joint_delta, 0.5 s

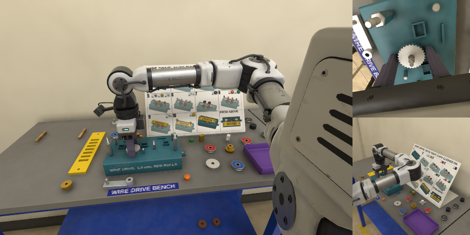R joints 19 98 -88 113 -82 89 4, 602 278 62, 0 0 -100, 100 0 0, 51. Torso joints 605. Base. Camera 143 184 412, 88 -9 -47, -11 -99 -1

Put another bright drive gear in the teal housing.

R559534563535557535486506 B500500500
